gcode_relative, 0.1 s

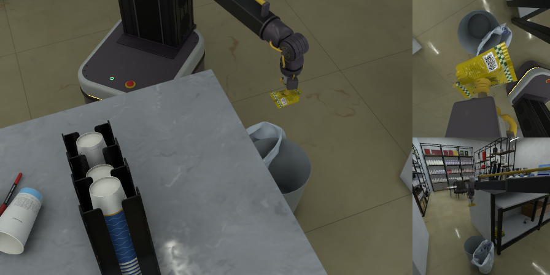R 462 841 770, 0 0 -100, 54 -84 0, 0. Camera 1645 1105 2021, -57 -27 -78, -41 91 -2

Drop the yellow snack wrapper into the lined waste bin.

G91 G1 X-4.3 Y2.8 Z-23.1 A0.0 B-0.1 C1.3 S0.0
